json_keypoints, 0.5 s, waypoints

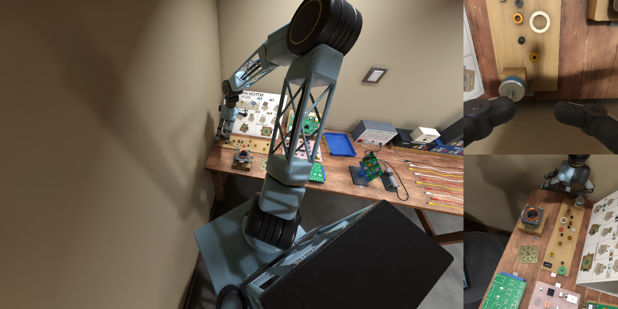R 652 -162 152, 6 10 -99, -71 70 3, 37, tips 0 -37 161, 30 124 157, 0 23 160, -30 123 159. Base. Camera 5 167 836, 53 -29 -80, -49 -87 0
{"arm": {"points": [644.8, -174.2, 271.5, 671.6, -182.1, 151.5, 631.4, -142.3, 153.2], "thumb": [0.0, -36.8, 160.8], "index": [30.3, 124.2, 157.5], "middle": [0.0, 23.1, 159.9], "ring": [-30.3, 122.8, 158.8]}, "base": [0.0, 0.0, 0.000]}

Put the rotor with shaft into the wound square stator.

{"arm": {"points": [693.0, -177.0, 267.7, 717.0, -177.4, 148.2, 686.8, -146.7, 149.7], "thumb": [0.0, -24.9, 157.9], "index": [30.3, 125.2, 156.8], "middle": [0.0, 20.6, 160.2], "ring": [-30.3, 124.9, 157.2]}, "base": [0.1, 0.0, 0.000]}
